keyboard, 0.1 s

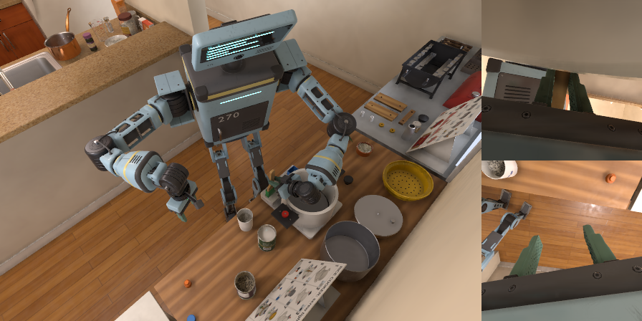R -248 899 485, 0 100 0, -42 0 -91, 62. L 74 1050 700, -59 50 63, -73 0 -68, 21. Base. Camera 1209, -5 79 62, 100 7 0

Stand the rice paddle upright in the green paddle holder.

L> f2 x21
